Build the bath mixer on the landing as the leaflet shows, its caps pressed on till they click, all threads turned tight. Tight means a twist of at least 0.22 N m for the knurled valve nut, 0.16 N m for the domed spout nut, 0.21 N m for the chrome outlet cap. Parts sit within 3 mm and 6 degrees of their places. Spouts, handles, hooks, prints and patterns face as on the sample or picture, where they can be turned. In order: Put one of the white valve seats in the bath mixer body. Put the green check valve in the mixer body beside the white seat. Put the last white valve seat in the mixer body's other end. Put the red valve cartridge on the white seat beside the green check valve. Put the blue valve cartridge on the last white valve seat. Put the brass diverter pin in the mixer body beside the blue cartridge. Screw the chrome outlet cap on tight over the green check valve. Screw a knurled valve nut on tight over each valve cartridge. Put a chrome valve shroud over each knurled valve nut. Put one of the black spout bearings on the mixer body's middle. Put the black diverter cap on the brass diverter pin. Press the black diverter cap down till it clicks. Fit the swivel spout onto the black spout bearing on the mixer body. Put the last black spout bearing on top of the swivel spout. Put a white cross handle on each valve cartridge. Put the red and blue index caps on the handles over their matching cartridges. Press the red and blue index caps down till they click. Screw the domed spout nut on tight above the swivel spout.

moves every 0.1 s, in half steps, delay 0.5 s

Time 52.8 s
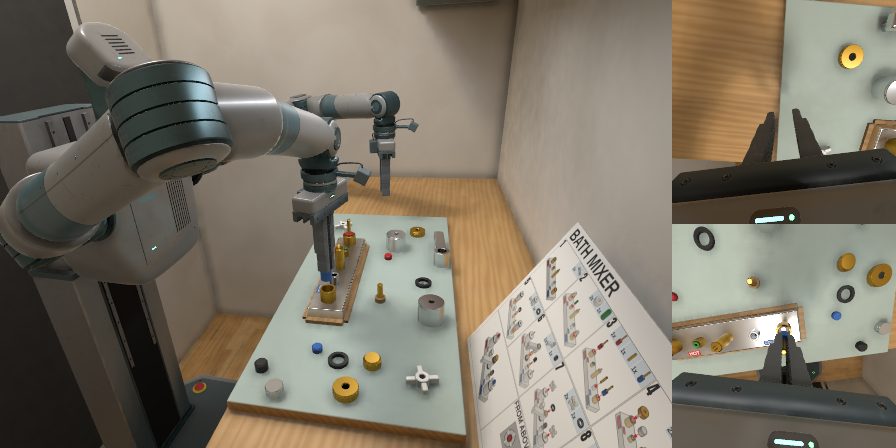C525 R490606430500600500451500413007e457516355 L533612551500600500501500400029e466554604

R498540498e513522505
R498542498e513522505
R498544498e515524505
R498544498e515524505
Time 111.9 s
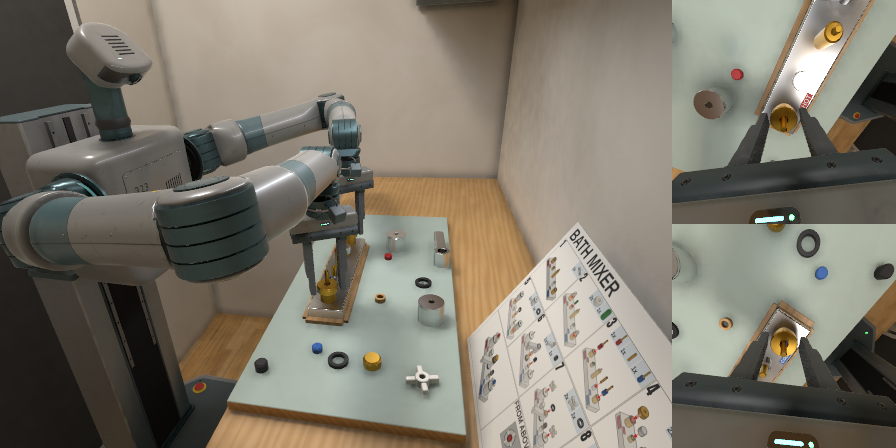C525 R490619430500600500406500467051e464543350 L503619493500600500412500452051e491550577

R498500500500390500500 L498498498500392500500
R498500498500434500500 L498498498500436500500
hold
hold
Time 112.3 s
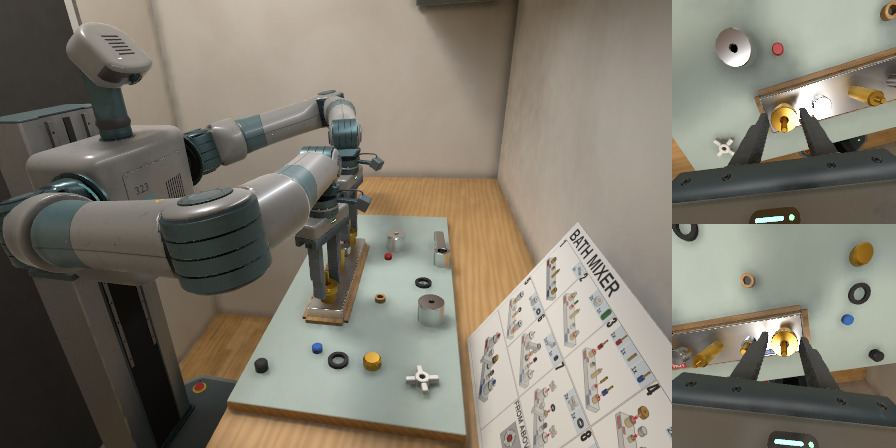C525 R490619430500600500460500408051e465546349 L503619493500600500475500403051e491549577

hold
R498498500500498500485 L498498498500498500485
hold
hold
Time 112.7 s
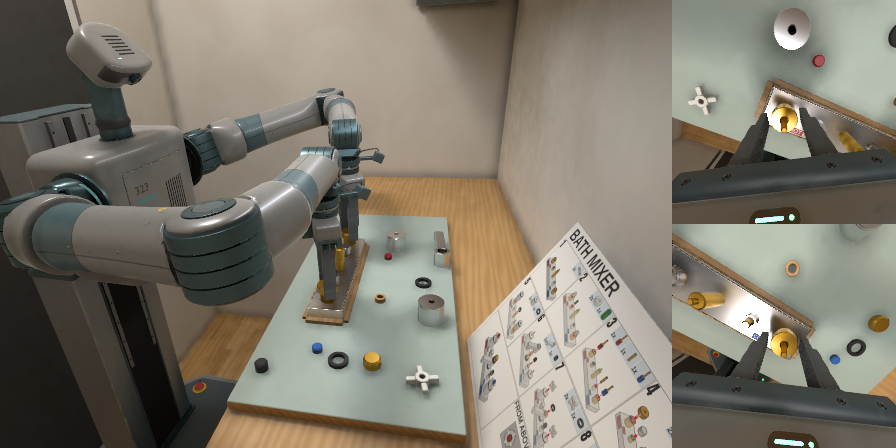C525 R490619430500600500523500403051e465549349 L503619493500600500537500407051e491547577

hold
R498498500500508500500 L498498500500508500492
R498498500500546500492e498488498 L498498500500546500500
R498498500500592500500 L498498500500590500500
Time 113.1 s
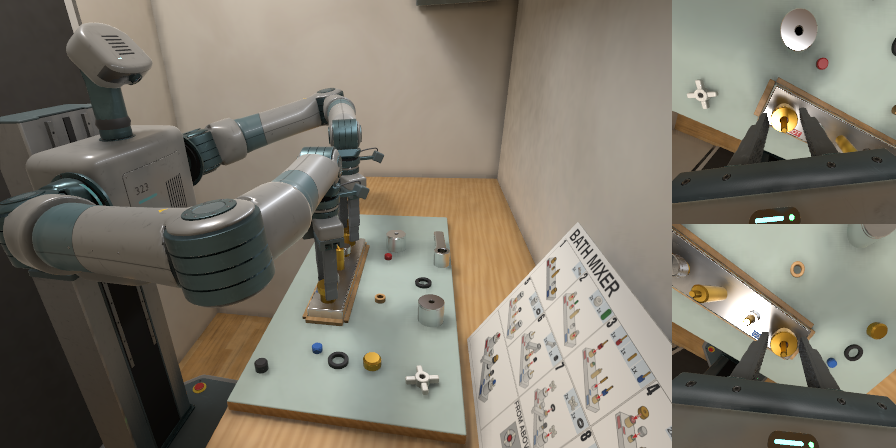C525 R490619430500600500527500404046e465550349 L503619493500600500541500409043e491547577

R498498500500630500500 L498498500500626500500e502508500
R498498500500648500500 L498498500500644500500
R498498500500654500500 L498498500500650500500
R498498500500656500500 L498498498500654500500
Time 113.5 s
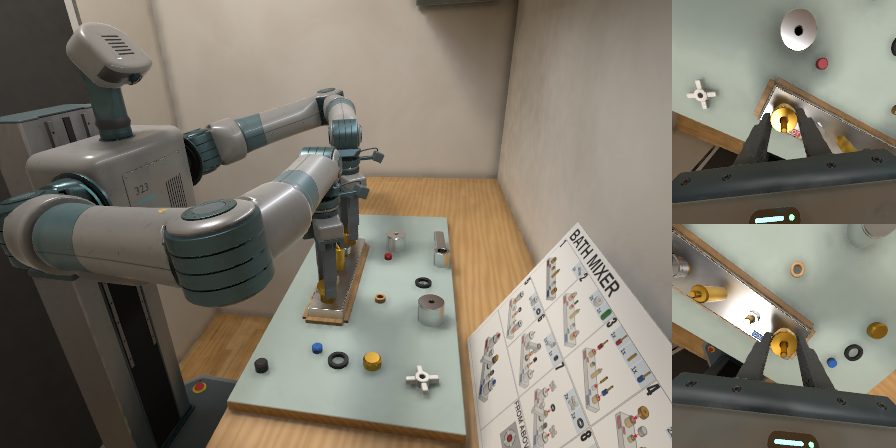C525 R490619430500600500526500403042e465550349 L503619493500600500540500408042e491547577

R498498500500658500500e498480504 L498498498500654500500e504510498
R498498500500658500500 L498498498500654500500
R498498500500660500500 L498498498500654500500
R498498500500658500500 L498498498498654500500e502510498
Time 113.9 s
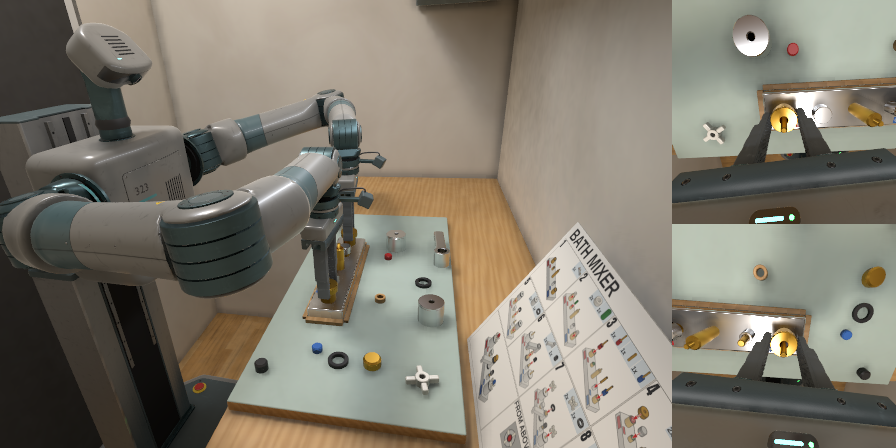C525 R490619430500600500463500407042e465547349 L503619493500600500479500402042e491548577

R498498500500658500500e499476510 L498498498498656500500
R498498500500658500500 L496498500500656500500
R498498500500660500500 L496498500500656500500
R498498500500660500500e497472508 L496498500500654500500
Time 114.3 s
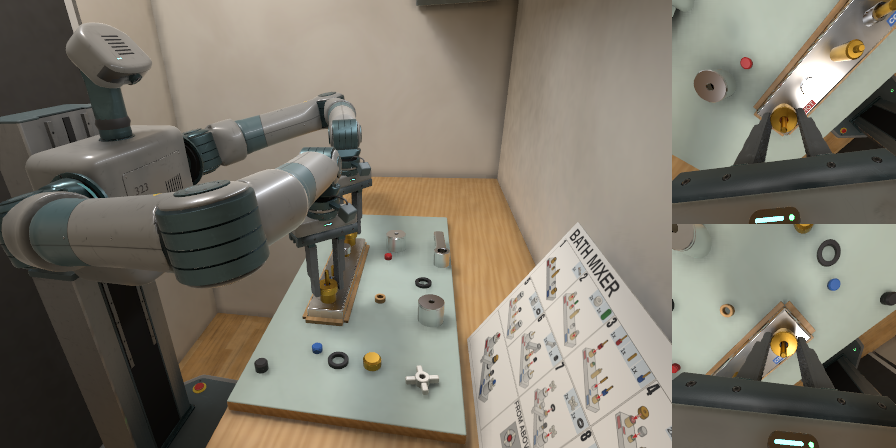C525 R490619430500600500407500464042e464544349 L503619493500600500415500448042e491550577

R498498500500658500500 L496498498500654500500
R498496500500658500500 L496496498500654500500e502506500
R500496500500658500500 L496496498500654500500
R500496500500660500500 L496496498500654500500
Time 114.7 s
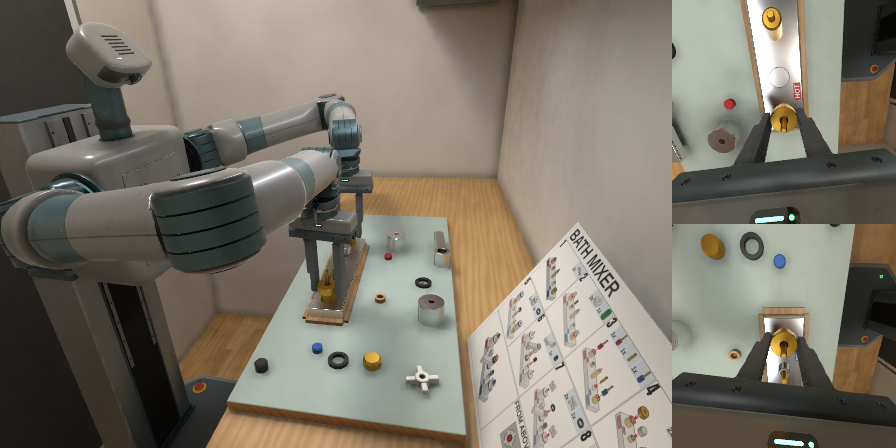C525 R490619430500600500411500545042e464540350 L503619493500600500404500526042e492551577

R500496500500660500500e495466513 L496496500500656500500
R500496500500660500500 L496496500500656500500
R500496500500658500500 L496496500500656500500e502506498
R500496500500658498500 L496496500500654500500
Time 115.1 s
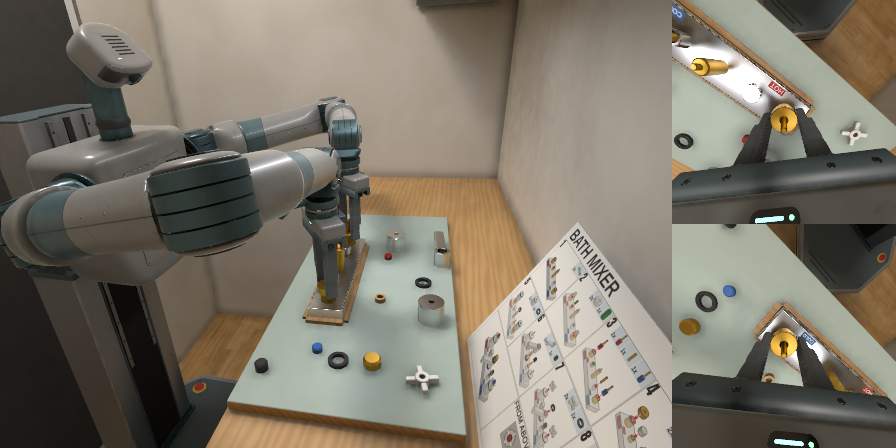C525 R490619430500600500473500596042e463536351 L503619493500600500453500588042e492553577

R500496498500658500500 L496496500500654500500
R500496498500652500500 L496496500500648500500
R500496498500612500500 L496496500500610500500
R498496498498568500500 L496496500500566500500
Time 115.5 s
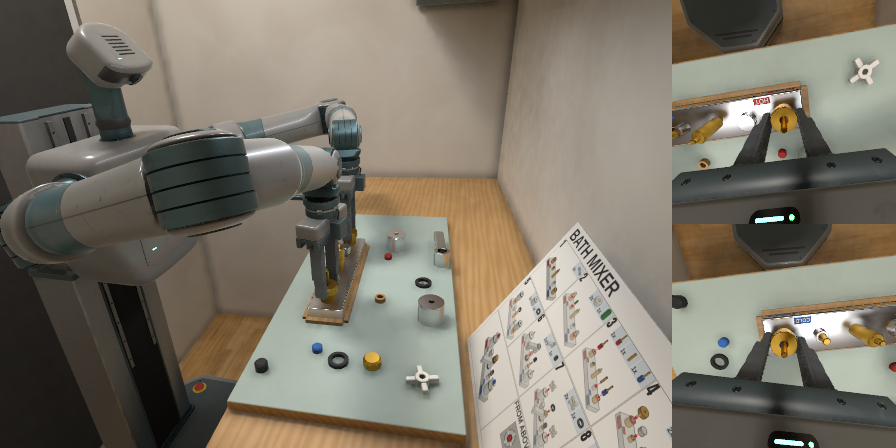C525 R490619430500600500554500584042e462531353 L503619493500600500532500595042e492555577

hold
hold
hold
hold
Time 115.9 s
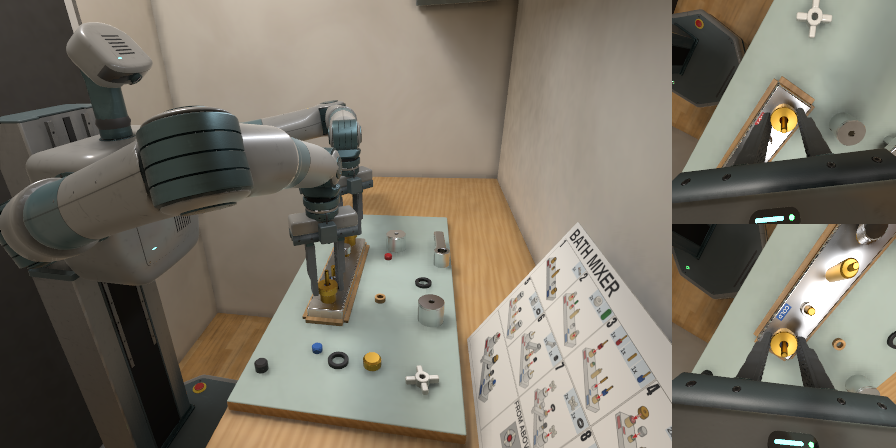C525 R490619430500600500596500528042e461526354 L503619493500600500586500552042e492556577

R498496498500500500500
R498496498500500500510 L496496500500500500510
R498496498500500500509 L496496500500500500509
hold
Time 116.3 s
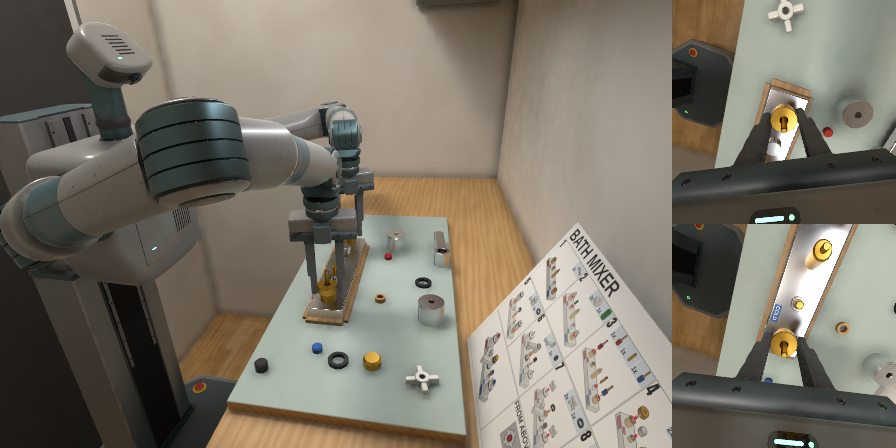C525 R490619430500600500600500499042e461524355 L503619493500600500597500525042e492557577

hold
R498500498500492500500 L500498498500492500500
R498500498500454500500 L500498498500454500500e500492500
R498498500500410500500 L498498498500410500500
R498498498500374500500e507530489 L498498498500374500500
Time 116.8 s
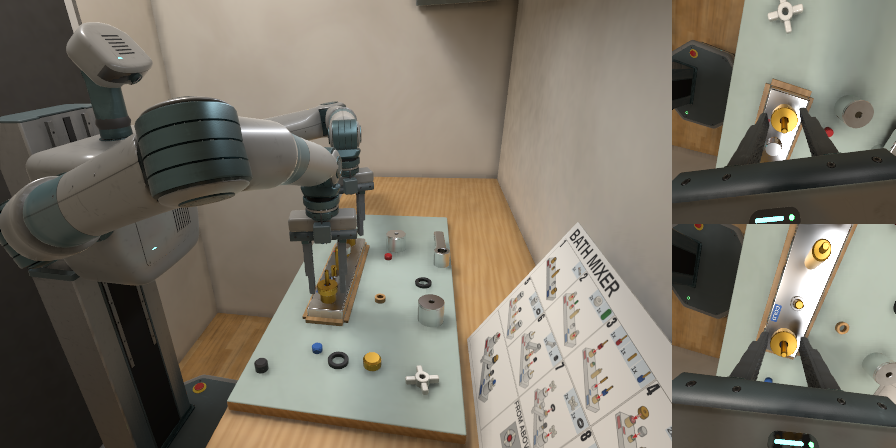C525 R490619430500600500600500498051e461524355 L503619493500600500597500525051e492557577

R498498498500356500500 L498498498500356500500
R498498498500348500500 L498498498500350500500
R498500498500344500500 L498498498500348500500e500488498
R498498500502344500500 L498498498500348500500
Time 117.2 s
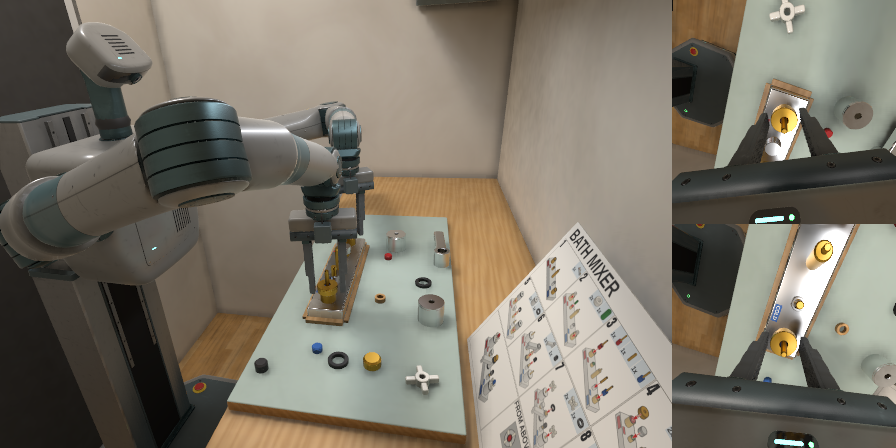C525 R490619430500600500600500504051e461524355 L503619493500600500595500530051e492557577

R498498500502344500500e505532487 L498496498500346500500
R498498498500344500500 L498498500500346500500
R498498498500344498500 L498498500500346500500
R496500498500344500500 L498498500500346502500e501494494
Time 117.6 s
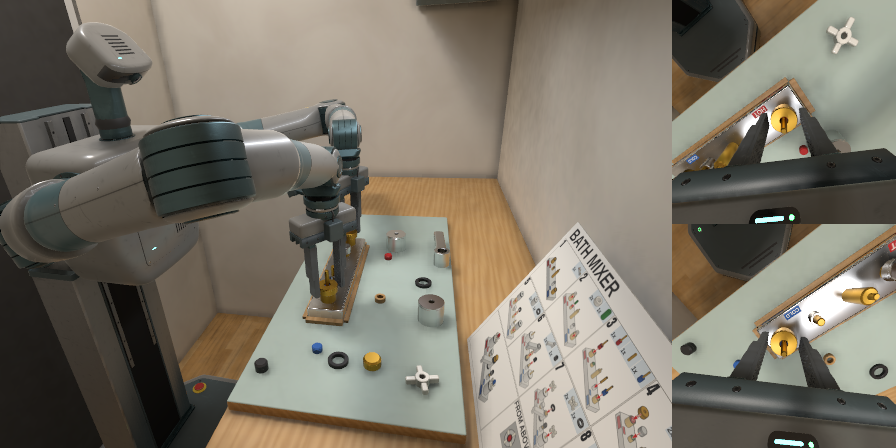C525 R490619430500600500575500567051e462529354 L503619493500600500555500584051e492555577

R498498498500344500500 L498498498500346502500
R498498498500344500500 L498496498500346502500
R498498498500344500500e503528494 L496498498500346500500e502488496
R498498500500344500500 L496498498502346500500
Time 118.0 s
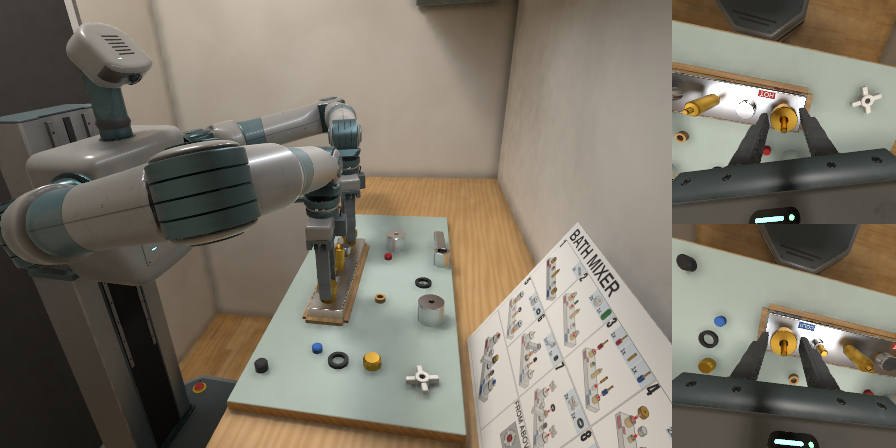C525 R490619430500600500502500600051e463534352 L503619493500600499477501597051e492553577

R498500500500344500500 L496498498502346500500
R498498500500344500500e504524496 L498498498500346500500
R498500498500344500500 L498498498500346500500e500488498
R498498498500344500500 L498498498500346500500
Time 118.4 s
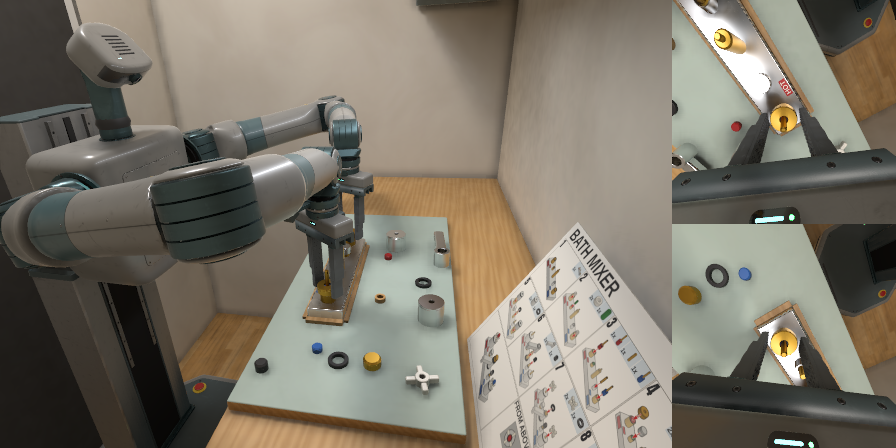C525 R490619430500600500428500570051e464539351 L503619493500600499414500551051e492553577

R496498498500344500500 L498498500500348502500
R496498498500344500500 L498498498500348502500
R498498498500344500500e504522498 L498496498500346500500e500488498
R498498500500344500500 L498496498500346500500
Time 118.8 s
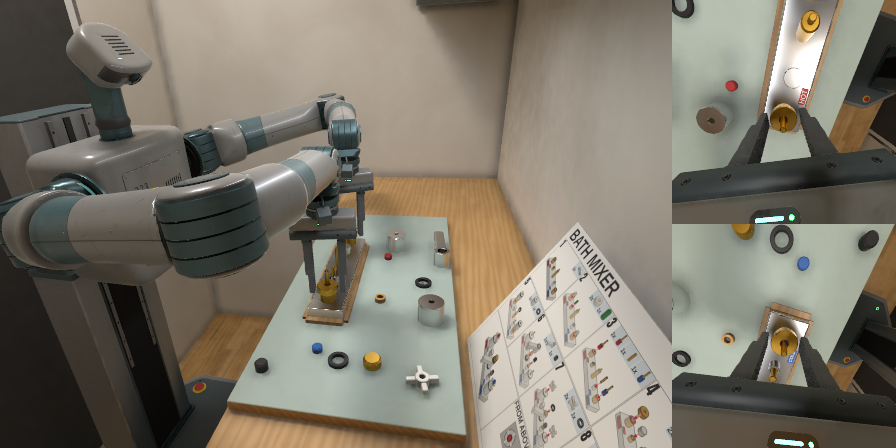C525 R490619430500600500400500495051e464542350 L503619493500600500404500473051e492551577

R498498498500352500500 L498496498500354500500
R498500500500390500500 L498500500500392500500
R498500498500434500500 L498500500500434500500
hold
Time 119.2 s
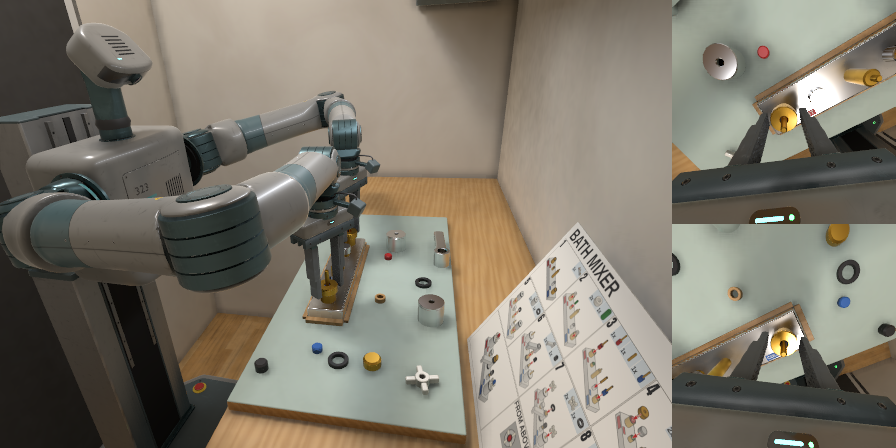C525 R490619430500600500436500423051e465546349 L503619493500600500453500412051e491549577

hold
hold
R498498498500500500485 L498498498500500500485
hold
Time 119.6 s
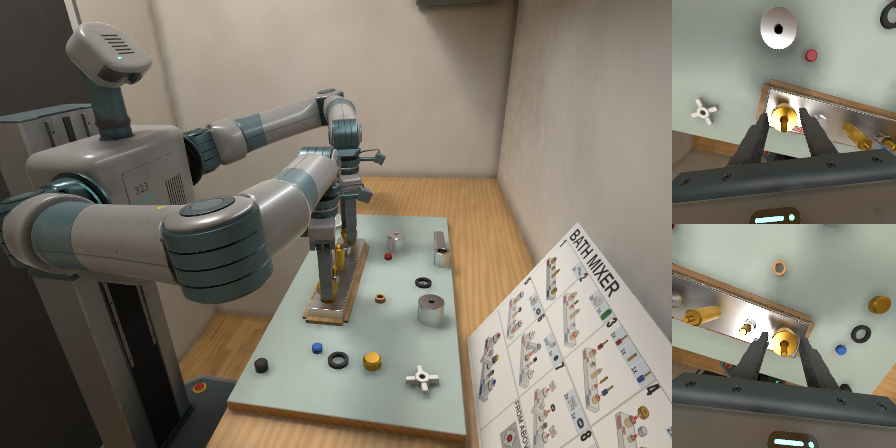C525 R490619430500600500507500400051e465549349 L503619493500600500527500404051e491548577

hold
hold
R498500500500508500492 L498498500500508500493
R498500500500546500500 L498498500500546500504
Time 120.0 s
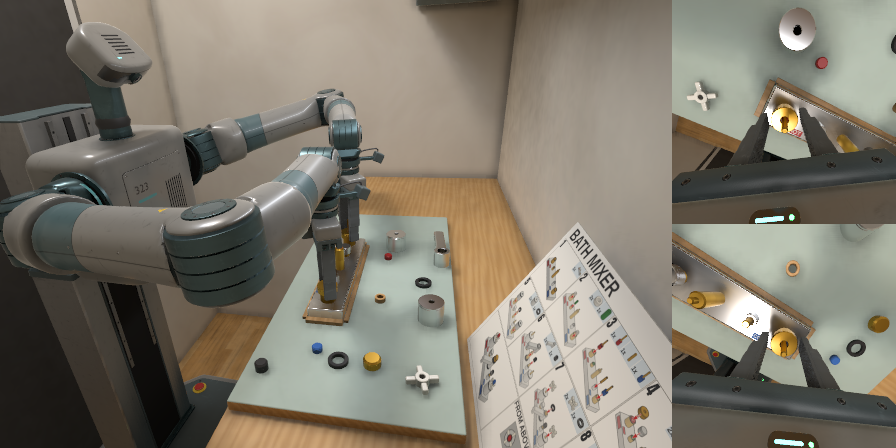C525 R490619430500600500520500402051e465550349 L503619493500600500539500408051e491548577

R498500500500590500500e498486502 L498498500500588500500e502502498
R498500500500626500500 L498498498500624500500
R498500500500644500500 L498498498500642500500
R498498500500652500500 L498498498500650498500
R498498500500654500500e498480504 L498498498500654498500e504510496
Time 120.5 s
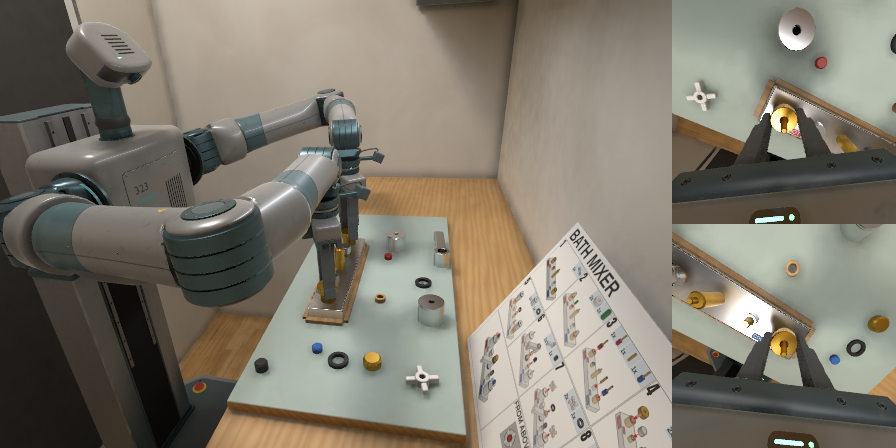C525 R490619430500600500519500402042e465549349 L503619493500600500539500408041e491548577

R498498500500656500500 L498498500500654498500
R498498500500656500500 L498498500500654498500
R498498500500656500500 L498498500500654498500
R498498500500656500500e499478506 L498498500500654500500e502508500
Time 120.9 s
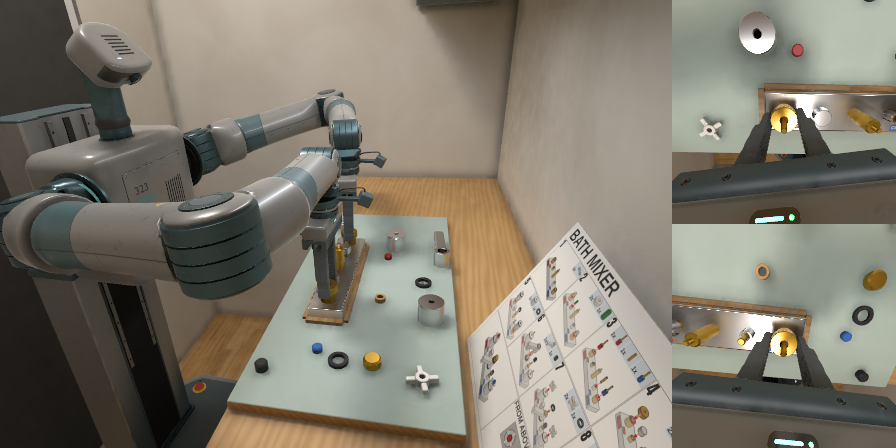C525 R490619430500600500466500406042e465547349 L503619493500600500487500401041e491549577

R498498500500656500500 L498498500500654500500
R498498500500656500500 L498498500500654500500
R498498500500656500500e497474506 L498496500500654500500
R498498500500656500500 L498496500498654500500
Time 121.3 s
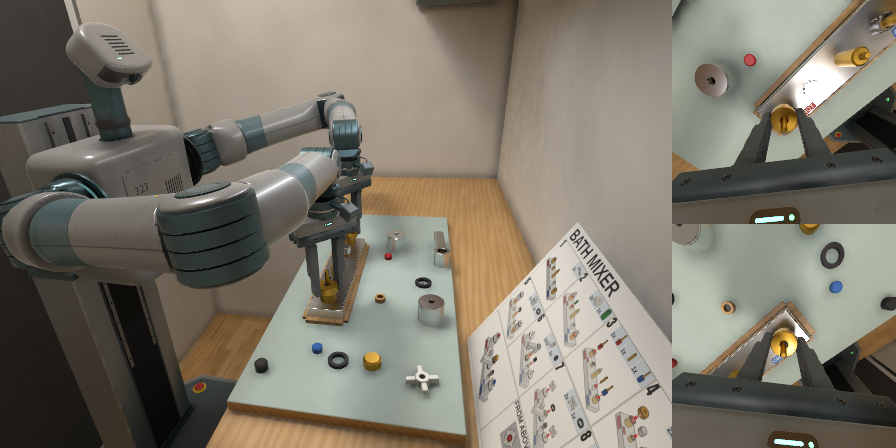C525 R490619430500600500408500460042e465544350 L503619493500600500419500441041e491550577

R498498500500656500500 L498496500498654500500e500510502
R498498500500656500500 L498496500498654500500
R498498500500656500500 L498496500498654498500
R498498500500656500500e495470509 L498496500498654498500e502506500
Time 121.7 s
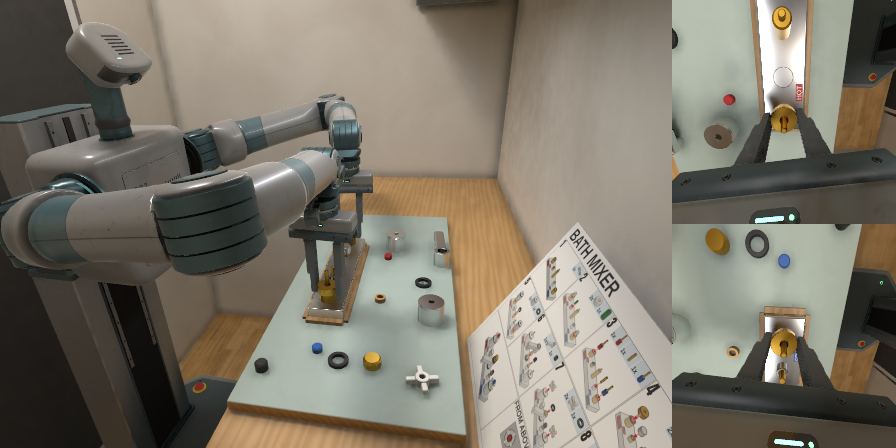C525 R490619430500600500408500539042e464541350 L503619493500600500402500518041e492552577

R498498500500656500500 L498496498498654498500
R498498500500656500500 L498496498498654498500
R498498500500656500500 L498496498498654500500
R498498500500656500500 L498496498498654500500e500508502
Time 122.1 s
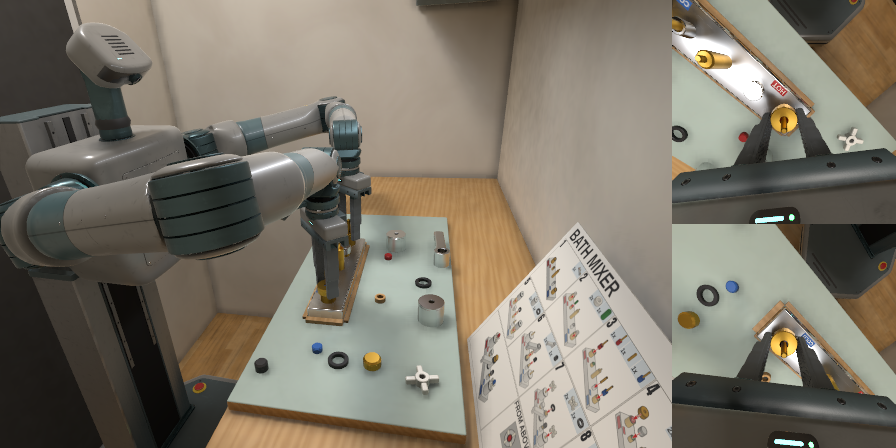C525 R490619430500600500466500594042e463536351 L503619493499600500445500584041e492553577

R498498500500656500500e493464515 L498496498498654500500
R498498500500648500500 L498496498498646500500
R498498500500610500500 L498496500498608500500
R498496500500566500500 L498496500498564500500
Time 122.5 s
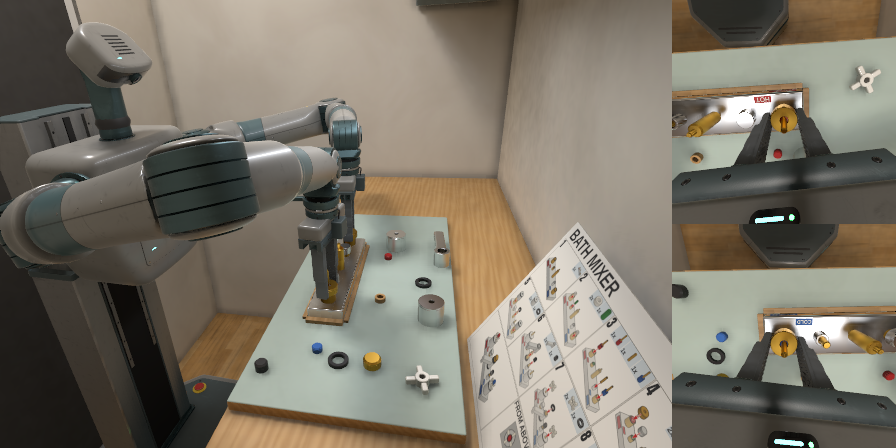C525 R490619430500600500546500589042e463531352 L503619493500600500522500597041e492555577

hold
hold
L498496500500504500500
hold
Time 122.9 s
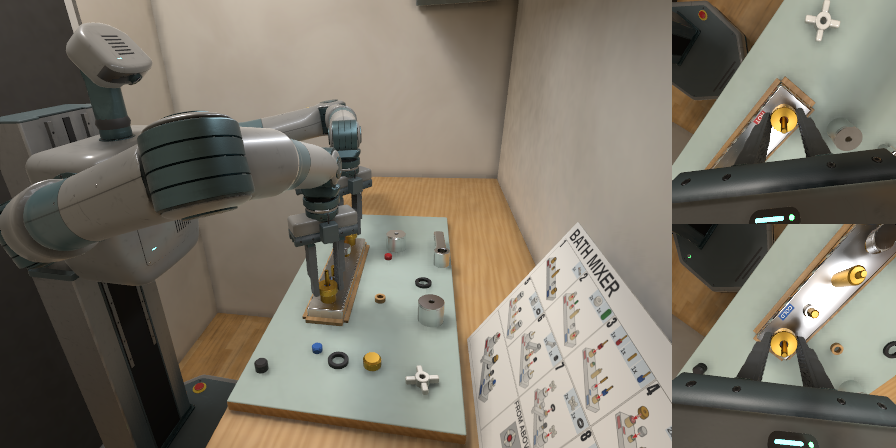C525 R490619430500600500593500537042e461526354 L503620493500600500580500559041e492556577

hold
R498496498500500500510 L498496498500500500510
R498496498500500500509
R498498498
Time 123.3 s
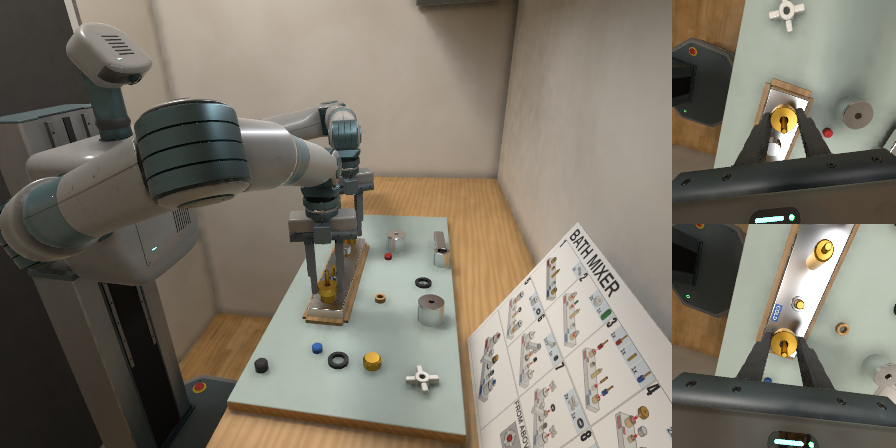C525 R490619430500600500600500500042e461524355 L503620493500600500597500526041e492556577

R498500498 L496498498
R498500498500492500500 L496498498500492500500
R498500498500454500500 L496498500500454500500
R498498498500410500500 L498498500500410500500
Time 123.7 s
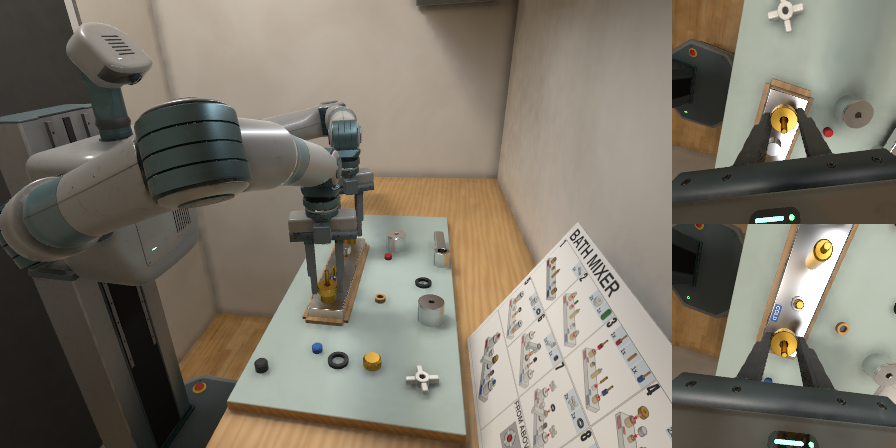C525 R490619430500600500600500499050e461524355 L503619493500600500597500525051e492556577

R498498498500374500500 L498498500500376500500e500490498
R498498498500356500500 L498498498500358500500
R498498498500348500500e507532489 L498498498500350500500
R498500500500346500500 L498498498500348500500
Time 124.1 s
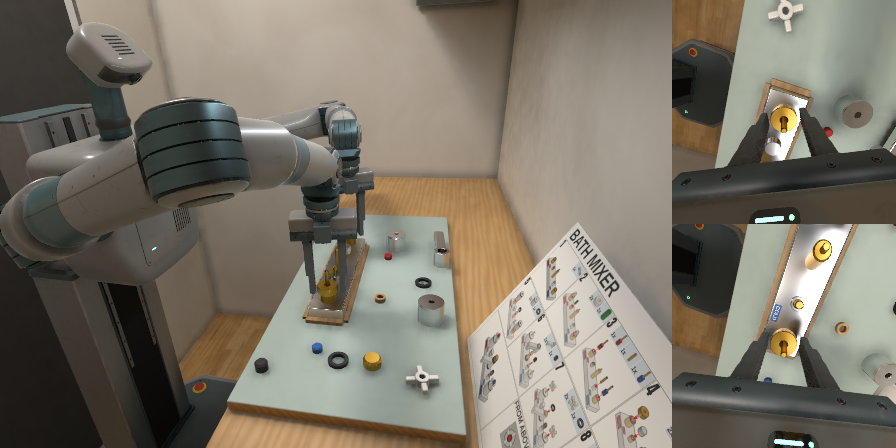C525 R490619430500600500600500499051e461524355 L503619493500600500597500525051e492556577

R498498498500344498500 L498498498500346500500
R498498500500344500500 L498498498500346502500e502492496
R498498498500344500500 L498498498500346502500
R498498498500344500500 L498496498500346500500
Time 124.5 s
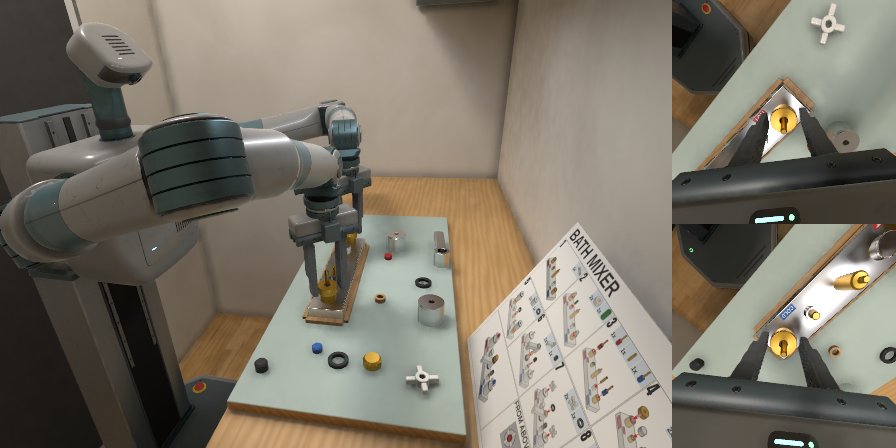C525 R490619430500600500586500551051e462528354 L503619493500600500570500571051e492555577

R496500498502344500500e505532491 L498498498500346500500e498488498
R498498498502344500500 L498498498500346500500
R498500498500344500500 L498498498500346500500
R498498498500344500500 L498496498500346502500
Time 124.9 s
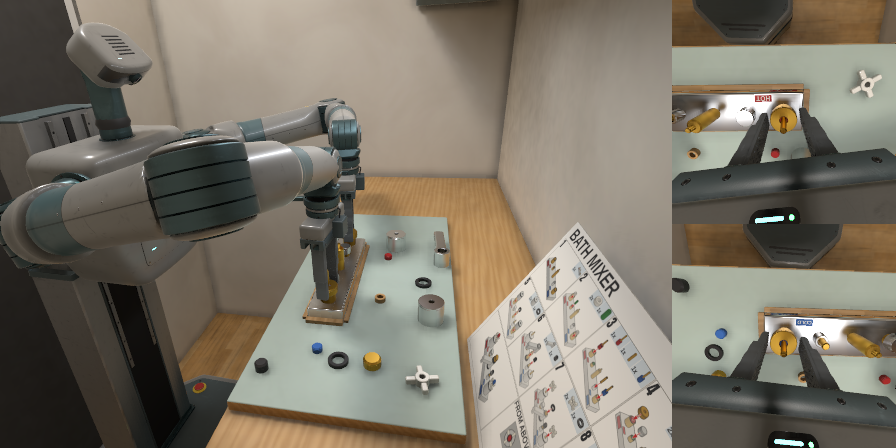C525 R490619430500600500522500598051e463533352 L503619493500600500497500600051e492554577

R498498500500344500500e506528495 L496498500500346502500e500492496
R498498500500344500500 L498498500500346502500
R498498500500344500500 L496498500502346500500
R496500498500344500500e504524496 L498498498502346500500e502488496
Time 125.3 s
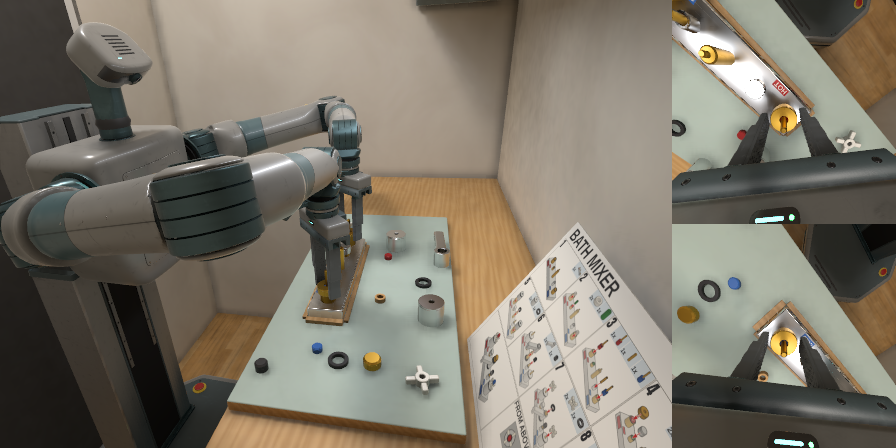C525 R490619430500600500443500582051e464538351 L503619493500600499426500567051e492553577

R498498498500344500500 L498498498500346500500
R498498498500344500500 L498498498500346500500
R498498498500344500500 L498498498500346500500e500490500
R498498500500344500500 L498496498500348500500
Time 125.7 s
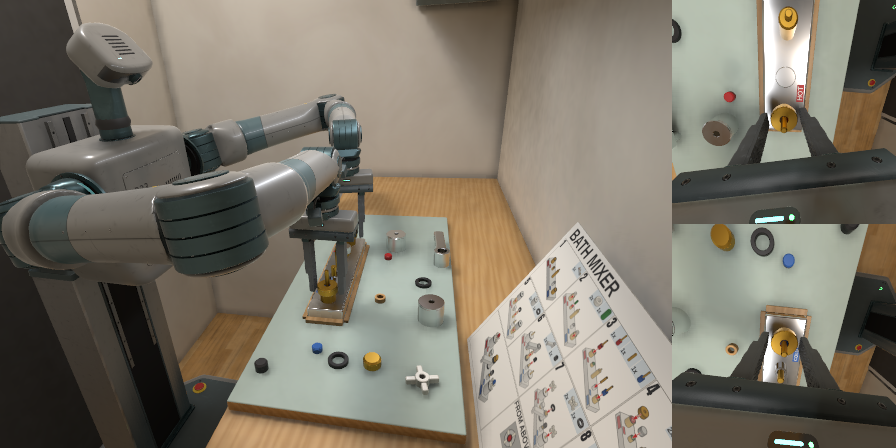C525 R490619430500600500401500515051e464542350 L503619493500600499400500492051e491551577

R498498498500344500500e502520496 L498496498500348500500
R498500498500352500500 L498498498500354502500
R498500498500390500500 L496500500500390502500
R498500500500434500500
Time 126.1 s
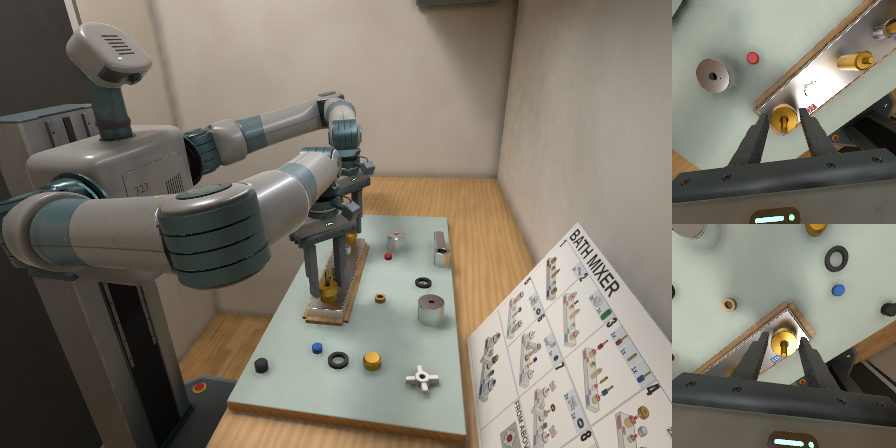C525 R490619430500600500422500438051e465545350 L503619493500600500437500422051e491550577

hold
L498498498
hold
R496498498500500500485 L498498498500498498485
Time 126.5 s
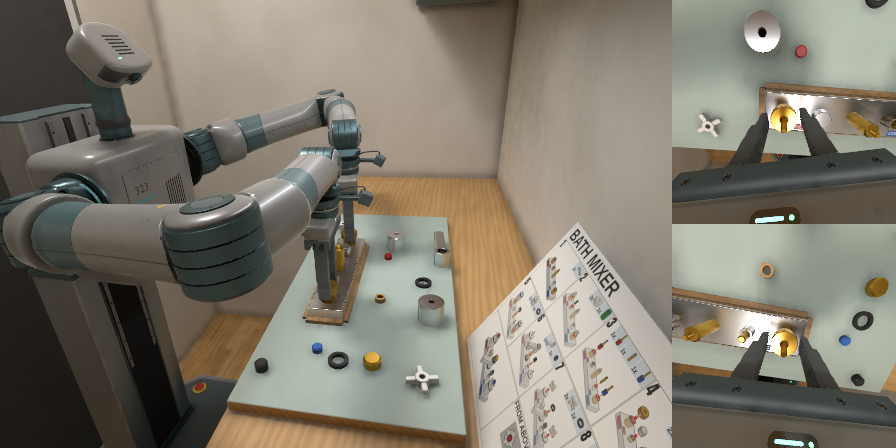C525 R490619430500600500492500400051e465548349 L503619493500600500512500401051e491548577

hold
hold
hold
R496498498500508500492 L498498500500508500500
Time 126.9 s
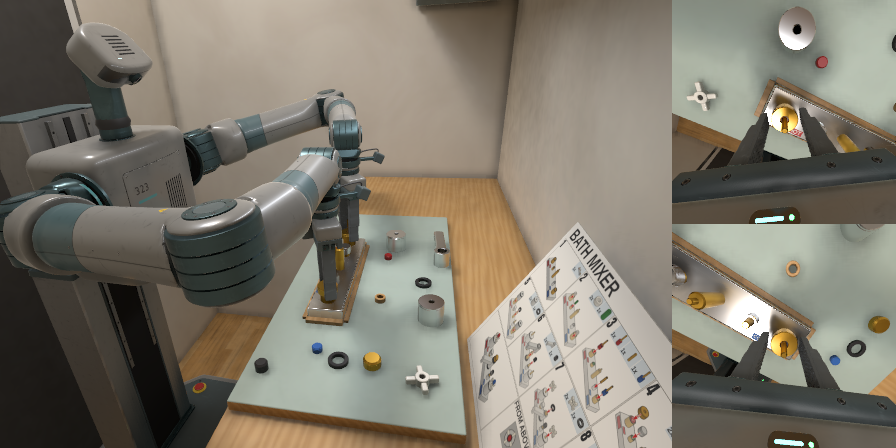C525 R490619430500600500520500402051e465550349 L503619493499600500539500408051e491548577

R496498498500546500500 L498498500500546500492e502498496
R496498498500590500500 L498498500500590500500
R496498498500628500500e498486500 L498498500500626500500
R496498500500646500500 L498498500500644500500
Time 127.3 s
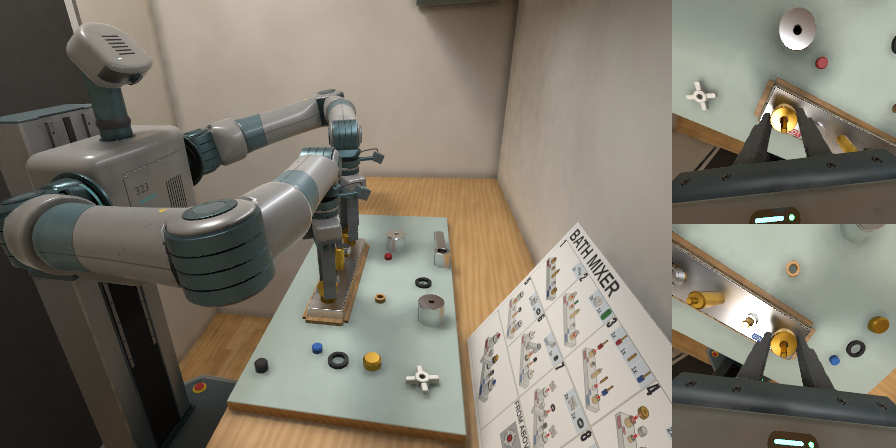C525 R490619430500600500521500402042e465550349 L503619493500600500540500408042e491548577

R496498500500654500500 L498498500500650498500
R496498500500658500500e498478502 L498498498500654498500e502510498
R496498500500658500500 L498498498500654498500
R496498500500660500500 L498498498500656500500
